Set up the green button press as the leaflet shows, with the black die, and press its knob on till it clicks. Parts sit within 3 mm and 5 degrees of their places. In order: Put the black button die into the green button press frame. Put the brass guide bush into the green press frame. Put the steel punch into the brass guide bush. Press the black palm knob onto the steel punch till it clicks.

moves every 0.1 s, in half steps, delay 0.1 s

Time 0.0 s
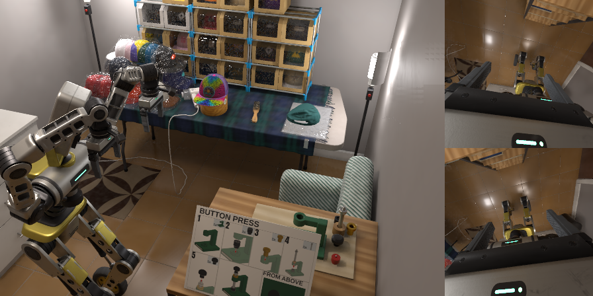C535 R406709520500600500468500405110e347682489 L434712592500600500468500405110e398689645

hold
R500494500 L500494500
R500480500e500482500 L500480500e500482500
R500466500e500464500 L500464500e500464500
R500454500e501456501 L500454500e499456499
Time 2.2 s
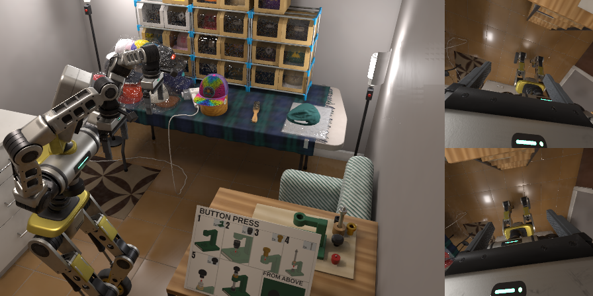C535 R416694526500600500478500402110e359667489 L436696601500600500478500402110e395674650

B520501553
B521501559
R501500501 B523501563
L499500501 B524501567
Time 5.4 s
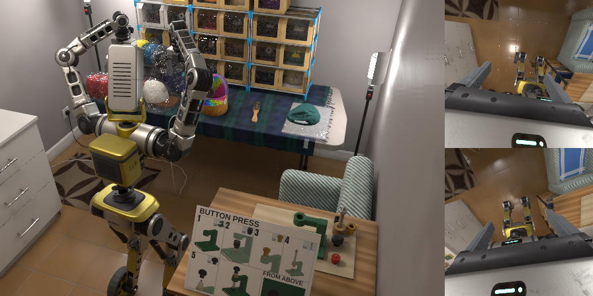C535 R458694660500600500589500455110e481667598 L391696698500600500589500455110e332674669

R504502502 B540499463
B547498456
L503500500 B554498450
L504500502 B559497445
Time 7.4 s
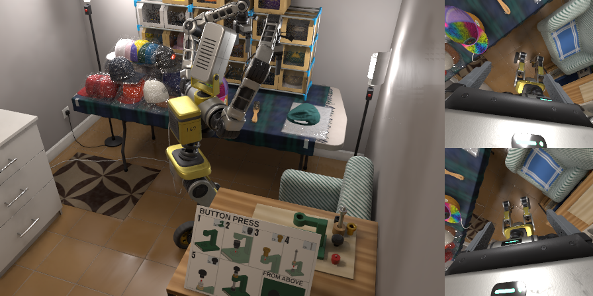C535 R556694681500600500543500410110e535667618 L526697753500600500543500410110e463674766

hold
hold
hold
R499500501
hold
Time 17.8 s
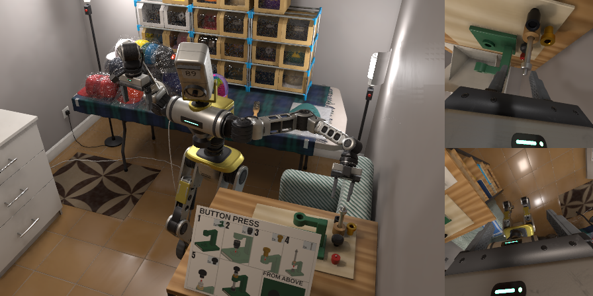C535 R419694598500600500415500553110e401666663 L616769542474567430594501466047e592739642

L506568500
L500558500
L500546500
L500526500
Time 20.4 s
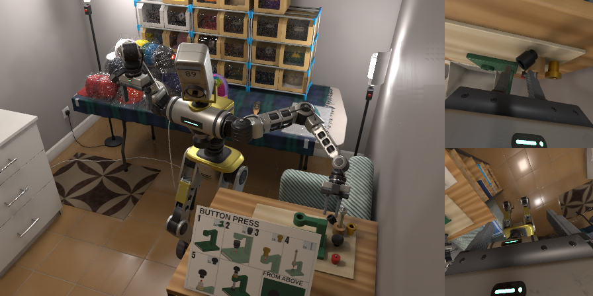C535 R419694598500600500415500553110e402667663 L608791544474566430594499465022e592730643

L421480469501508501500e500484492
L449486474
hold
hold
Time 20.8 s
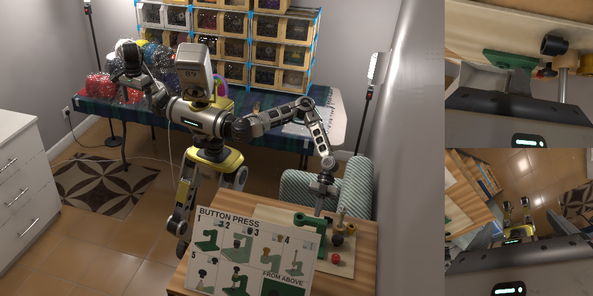C535 R419694598500600500415500553110e402666663 L595788540471567431592500461000e591721641

L500480503506508497540
L501462504513518494540e498468486
L502470509523530487540e503470468
L506486513532542479519e507470445
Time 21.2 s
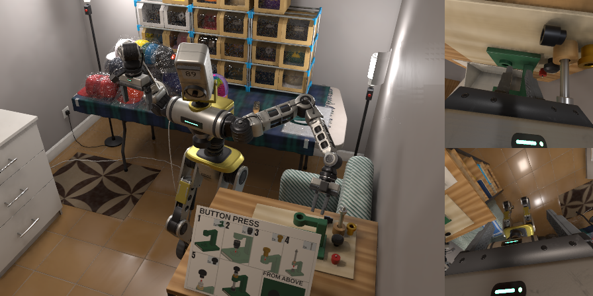C535 R419694598500600500415500553110e402666663 L595783541467572439588500452040e591718639

L511496515535548473500
L512500513534550472500
L514498512528550469500
L515498513526548466500
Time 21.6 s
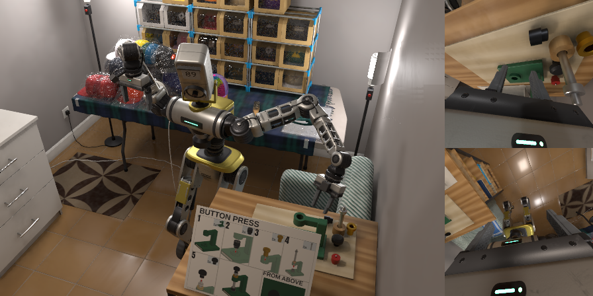C535 R419694598500600500415500553110e402667663 L597782544468591473564500424047e592711626

L516498512523548463500
L517496509519548461500
L518496508515548460500
L520494507510550458500
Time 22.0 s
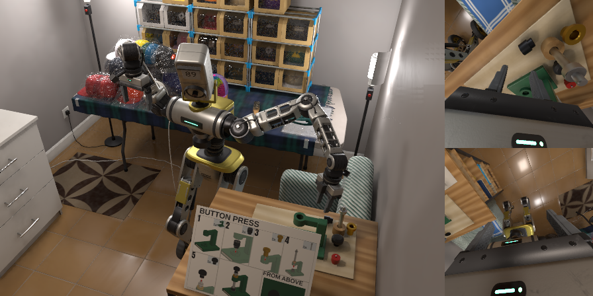C535 R419694598500600500415500553110e402667663 L601781547491600496532500405047e590704616

L521492505508550458500
L521492502503548456500
L521496500498546459500
L518502499495544462500
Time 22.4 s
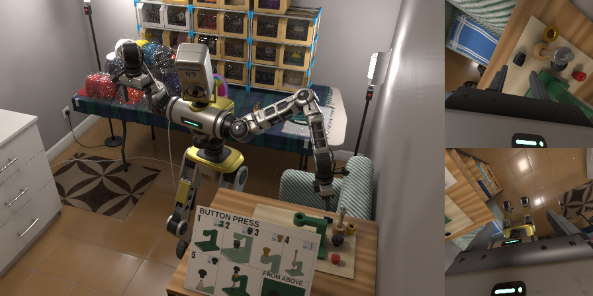C535 R419694598500600500415500553110e402667663 L606780547523597498494500400047e586697614

L514522498496536469500
L509542498497524479500
L504546499496512490500
L501536499497504497500
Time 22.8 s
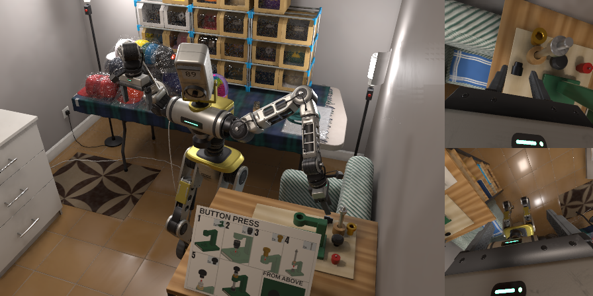C535 R419694598500600500415500553110e402667663 L608786547541590488470500405047e584694613

L500518500
hold
hold
L499522499
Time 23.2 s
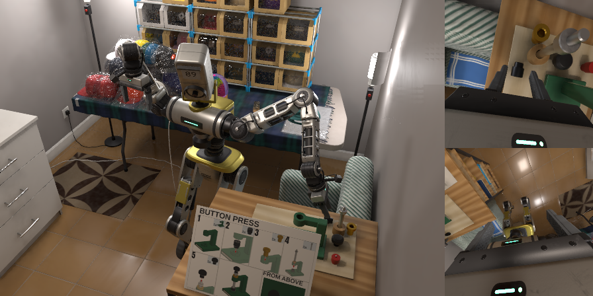C535 R419694598500600500415500553110e402667663 L608789547542590487469500405047e585695611

L499544499
L500550500501500501500
L500544500
L500530500
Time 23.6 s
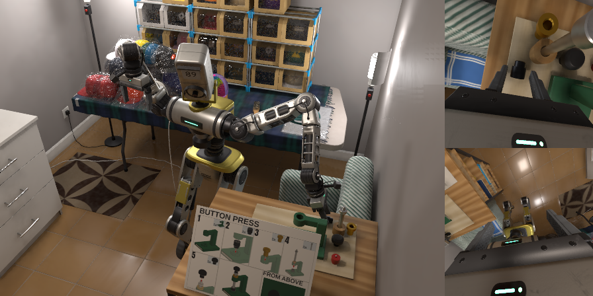C535 R419694598500600500415500553110e402667663 L608798547541590487469500405047e587699607

L501514501500500500460
L500506500500500500460
L500502500500500500460
L500502500
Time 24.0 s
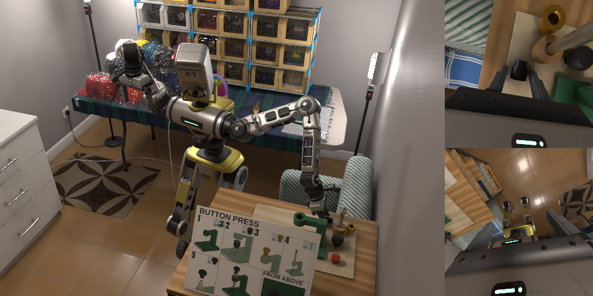C535 R419694598500600500415500553110e402667663 L608802547541590487469500405047e588701605

hold
L500500500500500500469
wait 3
L494478503500494506500
L484460506502488514500
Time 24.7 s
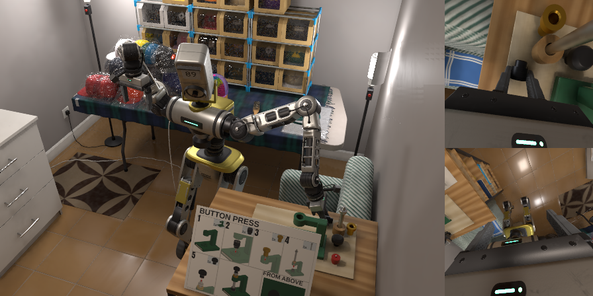C535 R419694598500600500415500553110e402667663 L608802547541590487469500405031e588701605

L464468511506476530500
L447486513509464546500
L440492511506458554500
L437492508502458555500
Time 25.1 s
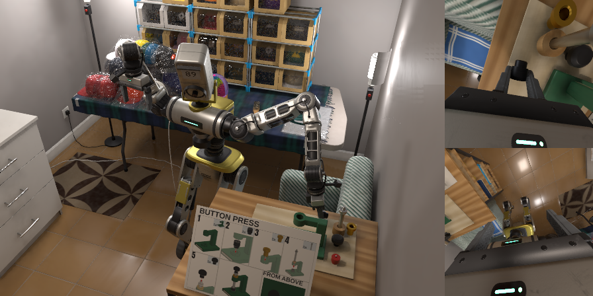C535 R419694598500600500415500553110e402667663 L601796549521598497487500401031e588700610

L442490504497458554500
L446490497493456555500
L455490487488456555500
L463488477485458552500
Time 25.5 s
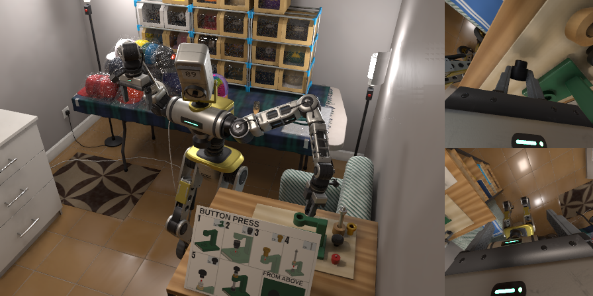C535 R419694598500600500415500553110e402667663 L588794550480598495521500402031e591706616

L469486469479458549500e515552540
L475484461475456547500e513560545
L484482453471456545500e511568544
L493482447467458544500e506584548
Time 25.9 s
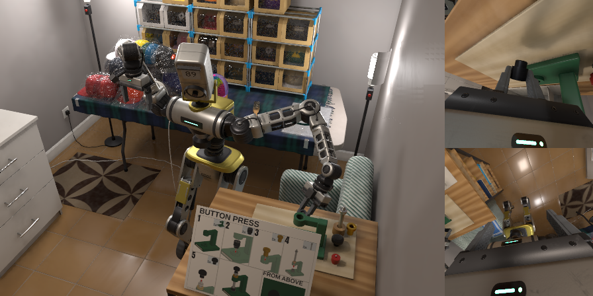C535 R419694598500600500415500553110e402666663 L581791543450581469552499415031e594718625

L494482443464458541500e502594541
L491484440464460535500e494600538
L477490437473472524500e495584510
L468498435484484512500e501550480
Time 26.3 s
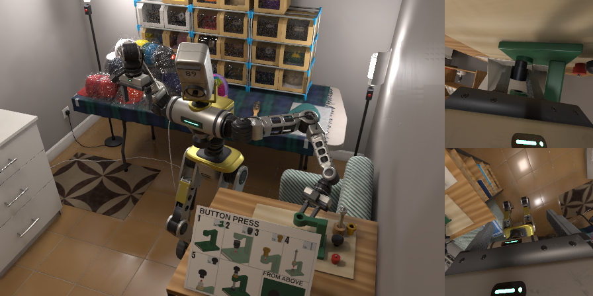C535 R419694598500600500415500553110e402666663 L579787530445551434577500436031e595738634

L468504448
L476504465
L488502484500500500500
hold
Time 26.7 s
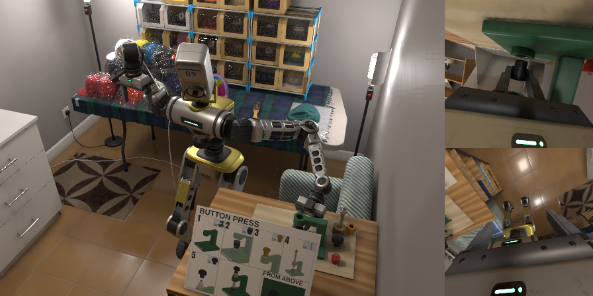C535 R419694598500600500415500553110e402666663 L572788519447543427581500441031e595744628

hold
L499500501
L499504501
L500506500
L500508500
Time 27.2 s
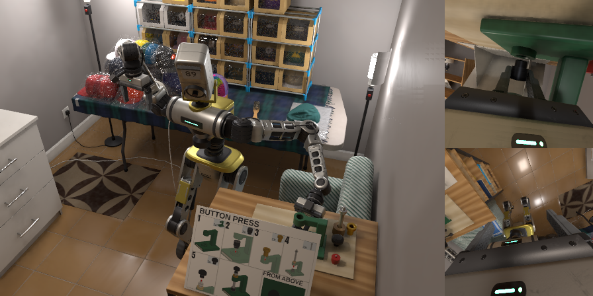C535 R419694598500600500415500553110e402666663 L572788518447543427581500441031e595745628

L500510500
L500510500
L499508501
L499508501
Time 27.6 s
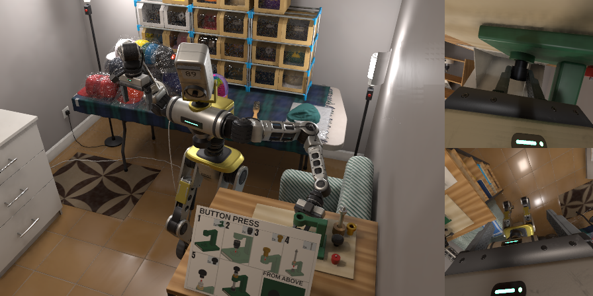C535 R419694598500600500415500553110e402666663 L572791518447543427581500441031e595746627

L500508500
L500508500
L500508500
hold
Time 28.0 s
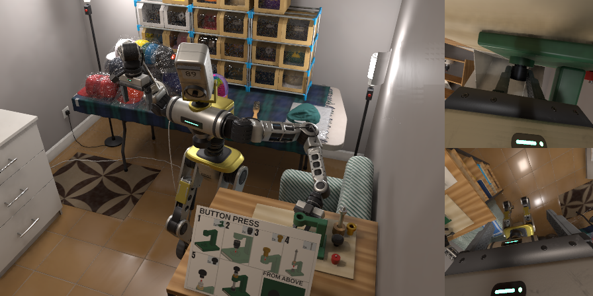C535 R419694598500600500415500553110e402666663 L572792518447543427581500441031e595747627

hold
L500502500500500500515
L500500500
hold
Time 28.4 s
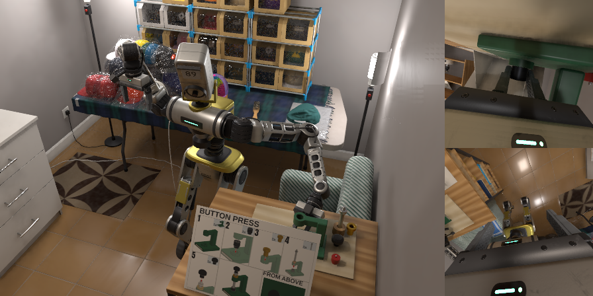C535 R419694598500600500415500553110e402666663 L572793518447543427581500441045e595748627

hold
L504498504
L515488522
L528474540
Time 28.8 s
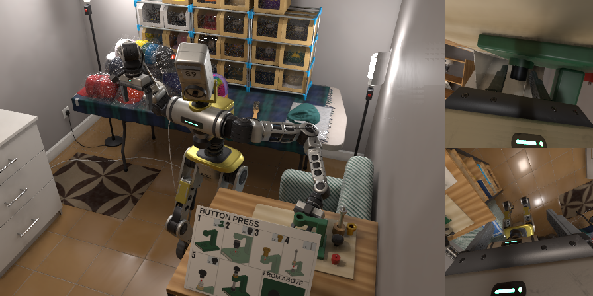C535 R419694598500600500415500553110e402666663 L572793519447543427581500441046e595747627

L536450548
L533428545500500500506
L520410528
L511402509503504497500e498464515
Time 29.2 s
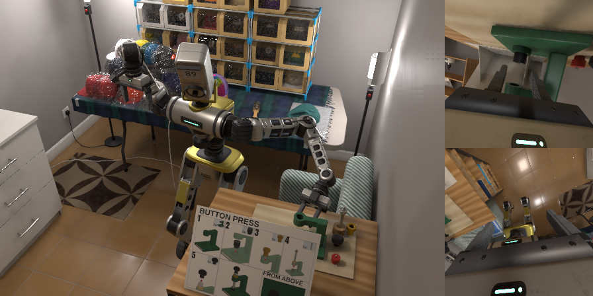C535 R419694598500600500415500553110e402666663 L579782528448543427581500442052e594742637

L525410501512516489500e505466476
L549426504524528478500e515460443
L566456505533538470500
L578484505536544462500
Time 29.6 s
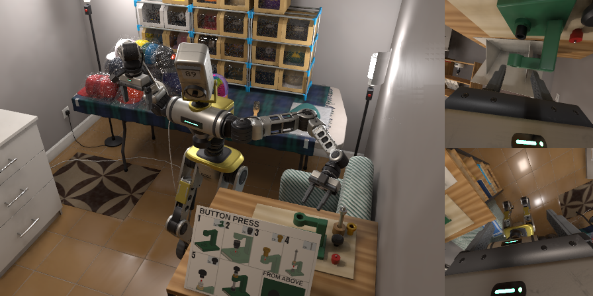C535 R419694598500600500415500553110e401666663 L588761530444558442571499430052e596729628

L583500505533546456500
L586508505529546455500
L588512504525546453500e481468393
L589516503521544451500
